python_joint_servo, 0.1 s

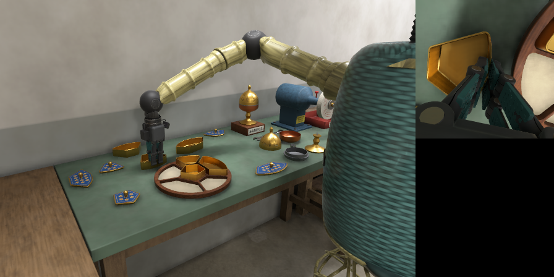R joints 111 31 53 93 109 65 -9, 797 -152 34, 0 0 -100, -88 48 0, 5. Torso joints 580. Base. Camera 219 733 499, 35 -87 -34, -93 -37 -1
arm.servo_j([1.942, 0.537, 0.923, 1.624, 1.896, 1.139, -0.164])
arm.gripper.move(0.005)
torso.move(0.580)
base.move(0.000, 0.000, 0.000)

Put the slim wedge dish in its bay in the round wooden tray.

arm.servo_j([1.950, 0.540, 0.925, 1.628, 1.901, 1.146, -0.165])
arm.gripper.move(0.000)
